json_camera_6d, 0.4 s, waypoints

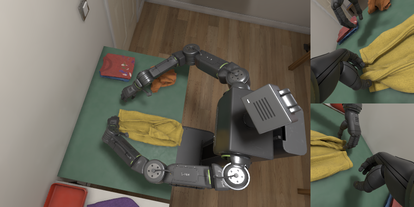R -156 -26 1138, -13 38 92, -91 33 -26, 26, tips 13 20 104, 18 59 105, 3 59 105, -10 59 102, -23 60 92. L -226 129 1132, -7 35 93, 6 94 -35, 36, tips 13 -15 104, 18 -64 105, 4 -64 105, -11 -64 102, -23 -65 92. Base. Camera 1155, 7 -36 -93
{"right": {"position": [-0.156, -0.026, 1.138], "rotation": [0.399, 0.867, -0.299, -0.908, 0.326, -0.264], "gripper": 0.026, "thumb": [0.013, 0.020, 0.104], "index": [0.018, 0.059, 0.105], "middle": [0.003, 0.059, 0.105], "ring": [-0.010, 0.059, 0.102], "little": [-0.023, 0.060, 0.092]}, "left": {"position": [-0.226, 0.129, 1.132], "rotation": [0.996, -0.034, 0.086, 0.062, 0.935, -0.348], "gripper": 0.036, "thumb": [0.013, -0.015, 0.104], "index": [0.018, -0.064, 0.105], "middle": [0.004, -0.064, 0.105], "ring": [-0.011, -0.064, 0.102], "little": [-0.023, -0.065, 0.092]}, "base": [0.000, 0.000, 0.000]}

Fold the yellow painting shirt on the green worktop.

{"right": {"position": [-0.156, -0.026, 1.138], "rotation": [0.399, 0.867, -0.299, -0.908, 0.326, -0.264], "gripper": 0.026, "thumb": [0.013, 0.020, 0.104], "index": [0.018, 0.059, 0.105], "middle": [0.003, 0.060, 0.105], "ring": [-0.010, 0.059, 0.102], "little": [-0.023, 0.060, 0.092]}, "left": {"position": [-0.231, 0.123, 1.097], "rotation": [0.984, -0.132, 0.121, 0.166, 0.926, -0.340], "gripper": 0.036, "thumb": [0.013, -0.015, 0.105], "index": [0.018, -0.064, 0.105], "middle": [0.004, -0.064, 0.105], "ring": [-0.011, -0.064, 0.102], "little": [-0.023, -0.066, 0.092]}, "base": [0.000, 0.000, 0.000]}
